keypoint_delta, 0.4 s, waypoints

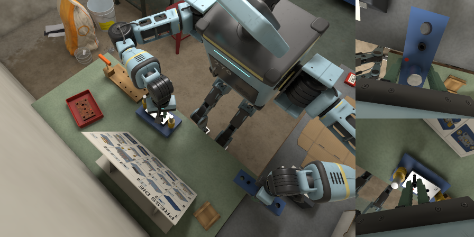R -33 823 422, 0 100 1, -99 0 -15, 12. L 349 853 115, -1 100 0, -63 -1 -77, 56. Base. Camera 938, 4 89 45, 100 -4 0

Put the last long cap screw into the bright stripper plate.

R499511502496501499505501500 L500491501506499508493499493 B500500500
